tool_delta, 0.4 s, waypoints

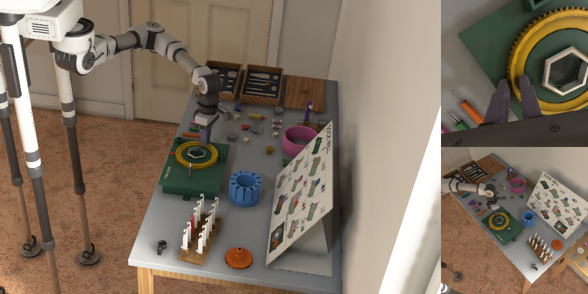R 10 1200 1658, -3 100 -8, -41 -9 -91, 15. Base. Camera 1272, 3 59 80, 100 -5 0

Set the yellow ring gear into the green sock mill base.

R503502494500500499505 B500500500
